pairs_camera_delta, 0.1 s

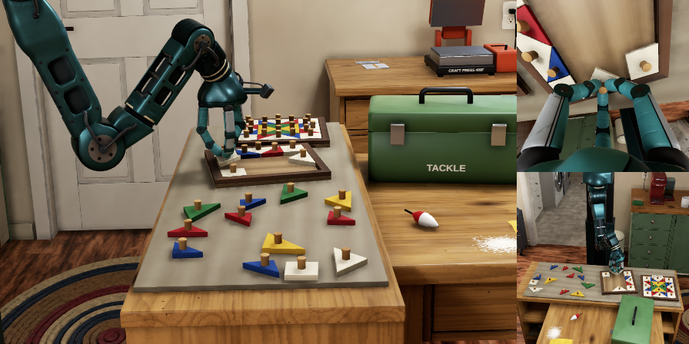R -68 -46 1737, 4 96 29, -66 24 -71, 8, tips 0 -12 152, 11 6 152, -11 6 152. Base. Camera 1407, -3 -96 -29

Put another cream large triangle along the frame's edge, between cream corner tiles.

position x=+0 y=+9 z=+3 rotation rx=+0.1 ry=+0.1 rz=-0.1 grip=-8 thumb thumb_x=+0 thumb_y=+4 thumb_z=-2 index index_x=-6 index_y=-5 index_z=-4 middle middle_x=+6 middle_y=-4 middle_z=-4 | base forward=+0 left=+0 turn_left=+0.0
